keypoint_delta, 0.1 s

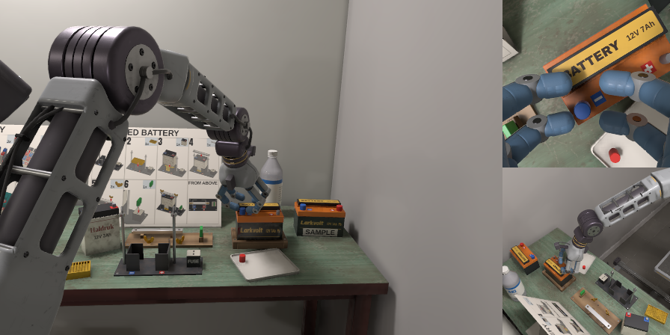R 0 350 951, 18 90 40, 91 0 -41, 19, tips 18 -18 130, 18 18 131, -18 18 130, -18 -18 131. Camera 454, 1 25 97, 100 -4 0

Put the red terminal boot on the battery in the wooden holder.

R498503465511501500513501486t500500500i500499500m500500500r500501500
